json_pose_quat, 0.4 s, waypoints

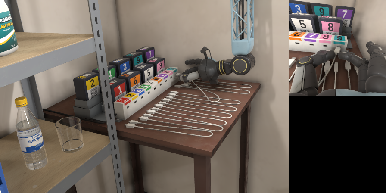R 638 -420 42, 96 -10 -27, -9 -99 4, 7, tips 0 -19 160, 30 95 177, 0 11 159, -30 94 176. Base. Camera 191 823 484, 43 -82 -37, -90 -43 -9
{"arm": {"position": [0.638, -0.420, 0.042], "rotation": [0.043, 0.795, -0.026, 0.604], "gripper": 0.007, "thumb": [0.000, -0.019, 0.160], "index": [0.030, 0.095, 0.177], "middle": [0.000, 0.011, 0.159], "ring": [-0.030, 0.094, 0.176]}, "base": [0.000, 0.000, 0.000]}

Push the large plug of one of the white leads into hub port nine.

{"arm": {"position": [0.656, -0.423, 0.043], "rotation": [0.045, 0.794, -0.027, 0.606], "gripper": 0.000, "thumb": [0.000, 0.001, 0.147], "middle": [0.000, -0.015, 0.142]}}
